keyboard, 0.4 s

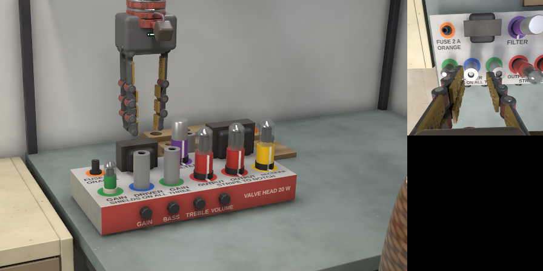R -89 331 1074, -1 100 1, 89 0 45, 37. Base. Camera 505, 1 32 95, 100 -3 0

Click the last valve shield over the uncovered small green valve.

> d26 r5 w86 z3
